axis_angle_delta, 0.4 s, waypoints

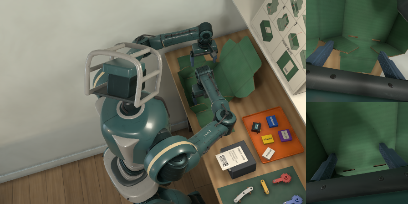R 423 141 15, 0 0 -100, 96 -29 0, 94. L 518 291 94, -10 4 -99, -94 33 10, 100. Base. Camera -161 -821 1591, 19 57 -80, 85 -50 -16

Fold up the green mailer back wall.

right position: 0.0 -0.2 -1.8; rotation: -0.46 -0.08 -0.88 1.2; gripper: 9.5
left position: -3.8 1.5 -1.4; rotation: 0.33 0.94 0.00 5.3; gripper: 9.9
base: 0.0 0.0 0.0
